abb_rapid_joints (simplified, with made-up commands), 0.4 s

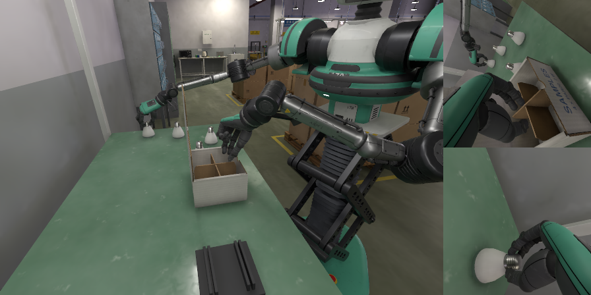R joints 46 64 -43 51 62 -26 -20, 574 -684 71, 15 -46 -88, 99 1 16, 19, tips 15 26 124, 25 60 126, 7 60 125, -10 41 57, -22 41 51. L joints 48 18 -46 97 66 -74 -62, 479 -67 137, 35 -16 -92, 31 95 -4, 22, tips 15 -28 125, 24 -65 125, 6 -65 125, -10 -41 66, -21 -39 60. Torso joints 266. Base. Camera 783 386 422, -47 -77 -44, -85 53 -2
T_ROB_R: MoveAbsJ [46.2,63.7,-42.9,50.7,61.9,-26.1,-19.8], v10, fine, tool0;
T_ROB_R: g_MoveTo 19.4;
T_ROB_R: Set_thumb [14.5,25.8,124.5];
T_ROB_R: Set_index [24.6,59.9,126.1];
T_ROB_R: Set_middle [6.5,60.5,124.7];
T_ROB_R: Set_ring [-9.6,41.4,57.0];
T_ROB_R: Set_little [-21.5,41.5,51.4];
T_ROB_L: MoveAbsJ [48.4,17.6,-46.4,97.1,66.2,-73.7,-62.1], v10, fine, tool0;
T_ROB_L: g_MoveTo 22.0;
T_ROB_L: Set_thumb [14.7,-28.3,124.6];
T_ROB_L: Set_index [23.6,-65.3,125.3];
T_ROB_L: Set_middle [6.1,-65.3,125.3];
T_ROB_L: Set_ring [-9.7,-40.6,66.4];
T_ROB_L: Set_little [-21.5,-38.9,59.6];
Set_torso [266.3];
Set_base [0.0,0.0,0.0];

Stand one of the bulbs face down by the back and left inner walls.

T_ROB_R: MoveAbsJ [46.0,65.6,-42.5,53.7,60.7,-27.8,-17.5], v30, fine, tool0;
T_ROB_R: g_MoveTo 4.4;
T_ROB_R: Set_thumb [17.4,41.7,120.4];
T_ROB_R: Set_index [22.7,49.8,122.1];
T_ROB_R: Set_middle [6.3,56.2,123.0];
T_ROB_R: Set_ring [-10.6,42.6,55.9];
T_ROB_R: Set_little [-21.1,41.0,51.6];
T_ROB_L: MoveAbsJ [48.5,17.6,-46.1,96.8,66.9,-74.0,-62.2], v10, fine, tool0;
T_ROB_L: Set_thumb [14.3,-28.2,124.5];
T_ROB_L: Set_index [23.4,-65.4,125.3];
T_ROB_L: Set_middle [6.1,-65.4,124.9];
T_ROB_L: Set_ring [-9.8,-40.6,65.8];
T_ROB_L: Set_little [-21.1,-39.4,59.3];
